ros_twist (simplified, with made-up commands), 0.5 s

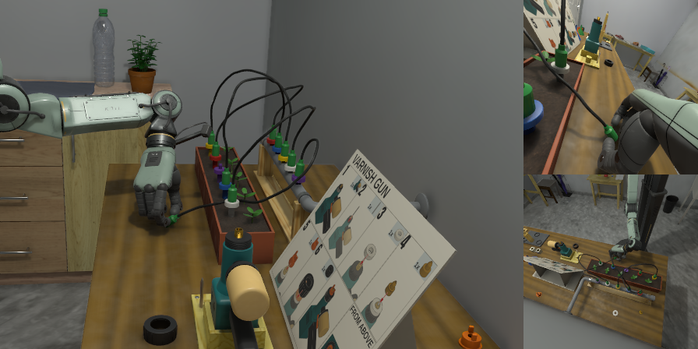R 325 408 13, 19 11 -98, 58 -82 2, 15, tips 23 32 128, 23 81 130, 8 52 89, -13 49 79. Base. Camera 1332 -272 564, -69 64 -33, 66 74 7

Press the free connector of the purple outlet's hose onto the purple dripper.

twist: {linear: {x: 0.004, y: -0.001, z: -0.013}, angular: {x: 0.00, y: -0.01, z: -0.01}}
gripper: {position: 0.014}
thumb: {thumb_x: -0.001, thumb_y: 0.004, thumb_z: 0.000}
index: {index_x: 0.000, index_y: -0.004, index_z: 0.000}
middle: {middle_x: 0.000, middle_y: 0.000, middle_z: 0.000}
ring: {ring_x: 0.000, ring_y: 0.000, ring_z: 0.000}
cmd_vel: {linear: {x: 0.000, y: 0.000}, angular: {z: 0.000}}
